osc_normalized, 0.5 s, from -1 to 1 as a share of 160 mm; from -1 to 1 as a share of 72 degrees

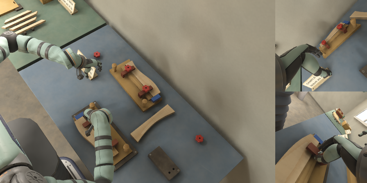R 376 6 872, 0 1 -100, 1 100 1, 17, tips 13 24 105, 19 53 106, 4 54 105. L 511 160 988, 0 0 -100, -100 -1 0, 58, tips 13 -4 104, 17 -75 105, 3 -75 105. Base. Camera 165 -526 2066, 36 37 -86, 77 -63 5

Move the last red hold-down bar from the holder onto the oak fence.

[-0.003, 0.002, -0.013, 0.000, 0.000, 0.000, 0.95, -0.009, -0.064, 0.025, 0.003, 0.043, 0.015, -0.001, 0.018, 0.008, -0.002, -0.004, 0.103, 0.000, 0.000, 0.000, -0.44, 0.000, 0.000, 0.000, 0.000, 0.000, 0.000, 0.000, 0.000, 0.000, 0.000, 0.000, 0.000]
